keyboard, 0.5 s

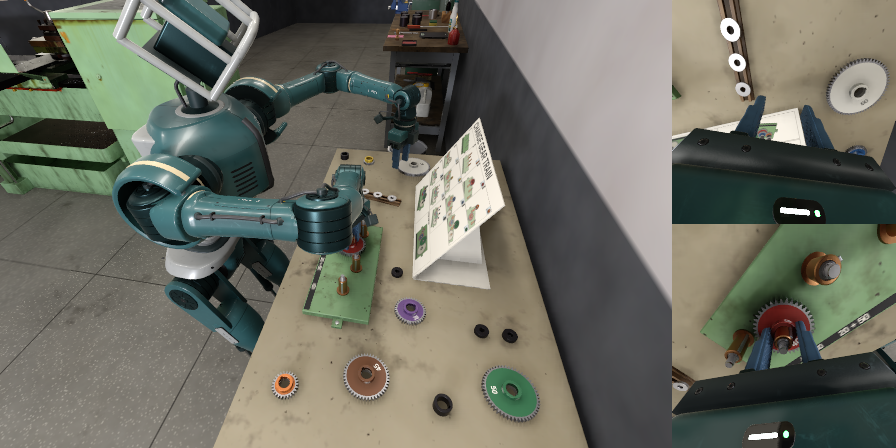R 21 645 663, 0 100 0, -67 0 -74, 33. L 196 576 965, 0 100 0, 63 0 78, 50. Base. Camera 687, -2 66 75, 100 3 0

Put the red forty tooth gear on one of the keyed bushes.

R> f1 w1 z17
